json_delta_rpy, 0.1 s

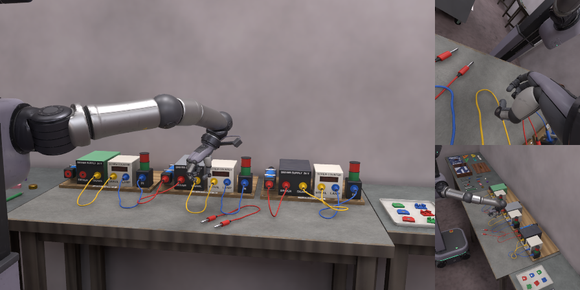R 429 -437 93, 0 -1 -100, -72 69 -1, 12, tips 14 22 90, 14 57 92, 5 36 62, -9 34 56. Base. Camera -897 -689 469, 97 14 -19, 15 -99 1

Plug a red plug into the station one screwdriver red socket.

{"arm": {"position": {"x": -7.4, "y": -9.0, "z": -3.2}, "rotation": {"roll": 0.1, "pitch": 0.2, "yaw": -10.7}, "grip": 0.15}}
